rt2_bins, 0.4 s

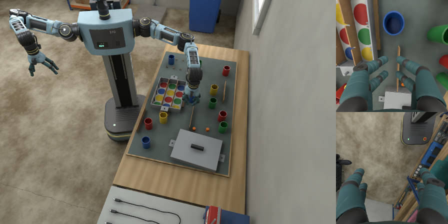R 297 -369 232, 0 0 -100, 0 100 0, 112, tips 19 -66 131, 19 66 131, -19 66 131, -19 -66 131. L 523 455 107, -1 -1 -100, 35 94 -2, 15, tips 19 16 131, 19 -16 131, -19 -16 131, -19 16 131. Base. Camera 1359 204 1135, -60 8 -80, 13 99 1

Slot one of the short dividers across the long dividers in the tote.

0 128 128 128 128 128 128 0 128 128 128 128 128 128 128 128 128 128 128 128 141 132 125 128 128 128 220 128 128 128 128 128 128 128 128 128 128 128 128 128 128 128
